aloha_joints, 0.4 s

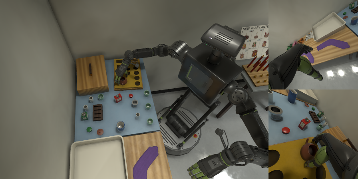R joints -25 39 37 106 64 -67 -27, 332 -490 67, 2 1 -100, 99 16 2, 83, tips 15 -3 124, 24 95 125, 6 95 125, -10 42 60, -22 40 55. L joints 47 69 -16 117 78 -91 17, 435 337 344, -1 1 -100, -96 29 1, 96, tips 15 12 123, 21 -106 124, 4 -106 125, -13 -107 122, -28 -104 102. Torso joints 461. Base. Camera 773 257 1236, -33 -43 -84, -80 60 0
[0.816, 1.200, -0.280, 2.036, 1.357, -1.588, 0.304, 1.00, 0.015, 0.012, 0.123, 0.021, -0.106, 0.124, 0.004, -0.106, 0.125, -0.013, -0.107, 0.122, -0.028, -0.104, 0.102, -0.442, 0.684, 0.646, 1.849, 1.116, -1.168, -0.472, 0.86, 0.015, -0.003, 0.124, 0.024, 0.095, 0.125, 0.006, 0.095, 0.125, -0.010, 0.042, 0.060, -0.022, 0.040, 0.055, 0.461, 0.000, 0.000, 0.000]

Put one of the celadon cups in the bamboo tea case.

[0.816, 1.199, -0.281, 2.036, 1.356, -1.588, 0.304, 1.00, 0.015, 0.012, 0.123, 0.021, -0.106, 0.124, 0.004, -0.106, 0.125, -0.013, -0.107, 0.122, -0.028, -0.104, 0.102, -0.355, 0.835, 0.664, 1.894, 1.176, -1.295, -0.330, 0.83, 0.015, -0.001, 0.124, 0.024, 0.095, 0.125, 0.006, 0.094, 0.125, -0.010, 0.040, 0.066, -0.021, 0.039, 0.059, 0.461, 0.000, 0.000, 0.000]
